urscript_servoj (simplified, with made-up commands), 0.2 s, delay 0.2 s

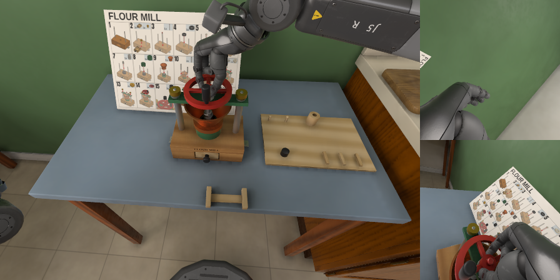R joints 114 25 -92 94 -83 57 -149, 504 39 1008, -12 13 -98, 72 69 0, 11, tips 15 28 124, 16 62 125, 7 45 63, -10 43 56, -22 42 51. L joints -36 50 26 133 -103 -57 -41, 309 441 1122, 0 0 100, -97 -26 0, 96, tips 15 11 123, 21 -104 125, 4 -105 125, -12 -105 122, -28 -103 103. Torso joints 211. Base. Head 4 45. Camera 133 7 1290, 61 4 -79, 6 -100 -1
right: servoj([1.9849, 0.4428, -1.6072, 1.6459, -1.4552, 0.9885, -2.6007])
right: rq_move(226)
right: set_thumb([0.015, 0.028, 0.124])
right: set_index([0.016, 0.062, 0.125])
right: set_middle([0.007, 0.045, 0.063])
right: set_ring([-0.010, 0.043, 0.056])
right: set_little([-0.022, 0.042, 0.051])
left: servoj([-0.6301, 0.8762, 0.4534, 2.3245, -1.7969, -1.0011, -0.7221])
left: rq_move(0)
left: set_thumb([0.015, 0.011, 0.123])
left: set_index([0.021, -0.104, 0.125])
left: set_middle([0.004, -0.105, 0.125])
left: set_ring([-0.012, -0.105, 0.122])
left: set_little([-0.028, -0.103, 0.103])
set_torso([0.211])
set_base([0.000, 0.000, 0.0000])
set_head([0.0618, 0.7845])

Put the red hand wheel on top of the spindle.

right: servoj([1.9794, 0.4438, -1.6103, 1.6486, -1.4614, 0.9833, -2.5992])
right: rq_move(255)
right: set_thumb([0.019, 0.060, 0.111])
right: set_index([0.021, 0.033, 0.110])
right: set_little([-0.021, 0.041, 0.051])
left: set_thumb([0.015, 0.011, 0.124])
left: set_index([0.021, -0.104, 0.124])
left: set_little([-0.028, -0.103, 0.104])
set_base([0.000, 0.000, -0.0002])
